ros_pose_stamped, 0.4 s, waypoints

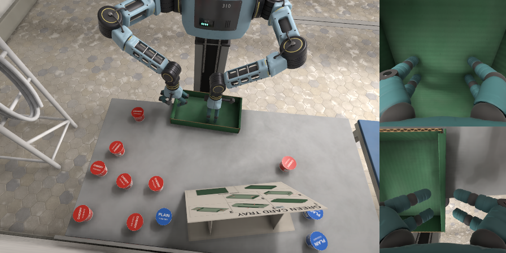R 393 -166 898, 1 0 -100, -6 -100 0, 31, tips 19 -24 109, 19 23 108, -19 24 108, -19 -23 108. L 403 30 866, 0 0 -100, 100 -5 0, 83, tips 18 50 131, 19 -49 131, -19 -50 131, -19 50 131. Base. Camera 1021 -25 1799, -49 -5 -87, -11 99 1
right_pose: {position: {x: 0.3929, y: -0.1656, z: 0.8975}, orientation: {x: -1.000, y: 0.031, z: -0.003, w: 0.002}}
right_gripper: {position: 0.0309}
right_thumb: {thumb_x: 0.0186, thumb_y: -0.0240, thumb_z: 0.1093}
right_index: {index_x: 0.0186, index_y: 0.0231, index_z: 0.1080}
right_middle: {middle_x: -0.0186, middle_y: 0.0237, middle_z: 0.1082}
right_ring: {ring_x: -0.0186, ring_y: -0.0227, ring_z: 0.1084}
left_pose: {position: {x: 0.4025, y: 0.0303, z: 0.8664}, orientation: {x: 0.725, y: 0.688, z: 0.002, w: 0.000}}
left_gripper: {position: 0.0827}
left_thumb: {thumb_x: 0.0183, thumb_y: 0.0496, thumb_z: 0.1315}
left_index: {index_x: 0.0186, index_y: -0.0494, index_z: 0.1311}
left_middle: {middle_x: -0.0186, middle_y: -0.0497, middle_z: 0.1309}
left_ring: {ring_x: -0.0186, ring_y: 0.0502, ring_z: 0.1312}
base: {forward: 0.0000, left: 0.0000, turn_left: 0.000}

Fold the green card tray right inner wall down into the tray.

right_pose: {position: {x: 0.3945, y: -0.1609, z: 0.9129}, orientation: {x: -0.983, y: 0.185, z: 0.000, w: 0.001}}
right_gripper: {position: 0.0805}
right_thumb: {thumb_x: 0.0186, thumb_y: -0.0497, thumb_z: 0.1309}
right_index: {index_x: 0.0186, index_y: 0.0479, index_z: 0.1306}
right_middle: {middle_x: -0.0186, middle_y: 0.0480, middle_z: 0.1306}
right_ring: {ring_x: -0.0186, ring_y: -0.0481, ring_z: 0.1310}
left_pose: {position: {x: 0.4028, y: 0.0318, z: 0.8599}, orientation: {x: 0.726, y: 0.688, z: -0.003, w: 0.000}}
left_gripper: {position: 0.0824}
left_thumb: {thumb_x: 0.0184, thumb_y: 0.0498, thumb_z: 0.1318}
left_index: {index_x: 0.0186, index_y: -0.0483, index_z: 0.1321}
left_middle: {middle_x: -0.0186, middle_y: -0.0511, middle_z: 0.1310}
left_ring: {ring_x: -0.0186, ring_y: 0.0494, ring_z: 0.1312}
base: {forward: 0.0000, left: -0.0001, turn_left: 0.000}
